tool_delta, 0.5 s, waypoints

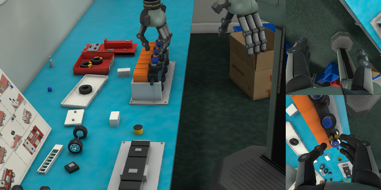R -2 618 1458, 0 100 -1, 92 0 -39, 35, tips 0 -27 145, 23 25 147, 0 25 147, -23 25 146. L 236 489 1163, 0 100 0, -49 0 87, 126, tips 0 76 145, 23 -74 147, 0 -74 147, -23 -74 147. Base. Camera 808, -3 49 87, 100 7 0

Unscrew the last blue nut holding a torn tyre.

R489504508501500481500t500500500i500500500m500500500r500499500 L500500500 B500500500
